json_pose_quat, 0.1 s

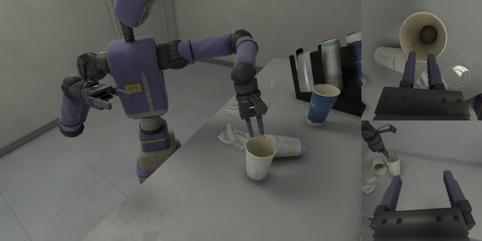R 356 -21 1099, 58 81 -7, 81 -56 19, 68. L 396 358 947, 38 16 -91, -13 -97 -22, 18. Camera 868 126 1385, -80 2 -60, 10 99 -11
{"right": {"position": [0.356, -0.021, 1.099], "rotation": [0.251, -0.616, -0.397, -0.633], "gripper": 0.068}, "left": {"position": [0.396, 0.358, 0.947], "rotation": [0.097, -0.974, 0.084, -0.186], "gripper": 0.018}}

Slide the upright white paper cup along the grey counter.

{"right": {"position": [0.357, -0.022, 1.099], "rotation": [0.251, -0.615, -0.396, -0.634]}, "left": {"position": [0.396, 0.333, 0.951], "rotation": [0.099, -0.976, 0.091, -0.172]}}
